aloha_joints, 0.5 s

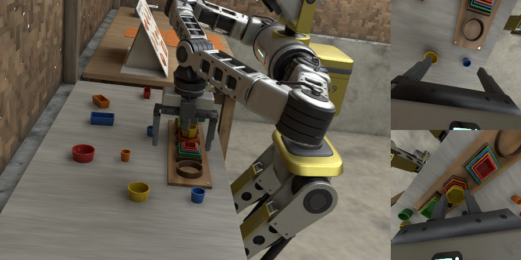R joints 102 6 -101 114 -83 76 -44, 283 43 74, 0 0 -100, 50 87 0, 41. L joints 103 77 -93 130 -81 96 -37, 320 292 131, 0 0 -100, -100 0 0, 110. Torso joints 336. Base. Camera 399 1233 581, -10 -91 -40, -99 5 14
[1.804, 1.351, -1.623, 2.269, -1.415, 1.675, -0.648, 1.00, 1.786, 0.097, -1.766, 1.989, -1.441, 1.328, -0.762, 0.37, 0.336, 0.000, 0.000, 0.000]

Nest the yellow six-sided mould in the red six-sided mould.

[1.805, 1.351, -1.622, 2.269, -1.413, 1.676, -0.648, 1.00, 1.764, 0.084, -1.818, 1.984, -1.483, 1.285, -0.752, 0.34, 0.335, 0.000, 0.000, 0.000]
